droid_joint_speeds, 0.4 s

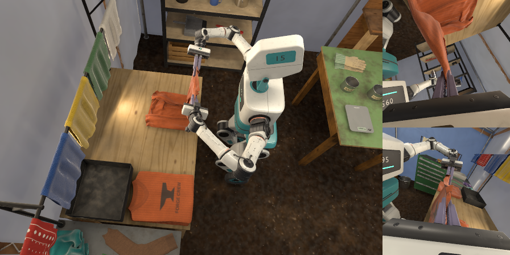R joints 69 64 -47 111 139 -61 120, 417 -96 1116, 4 95 -31, 97 3 23, 5. L joints 142 58 -130 113 -10 45 99, 415 67 1117, 7 -89 -45, 97 -3 22, 4. Torso joints 288. Base. Camera 430 864 2304, -1 -46 -89, -100 -8 6

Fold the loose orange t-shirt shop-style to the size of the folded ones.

[0.00, -0.10, -0.07, -0.17, 0.00, -0.08, 0.04, 0.95, -0.25, -0.07, 0.13, -0.18, 0.00, 0.11, 0.05, 0.95, -0.003, 0.000, 0.000, 0.000]
